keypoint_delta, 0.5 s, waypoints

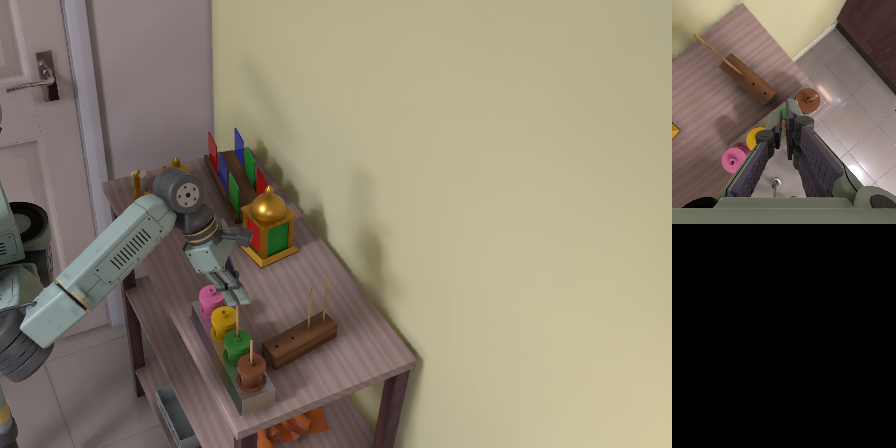R -96 1067 1050, 42 90 -8, -20 0 -98, 4. Base. Camera 1288, 5 64 76, 100 -8 0

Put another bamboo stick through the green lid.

R501565500498501496500501505 B500500500
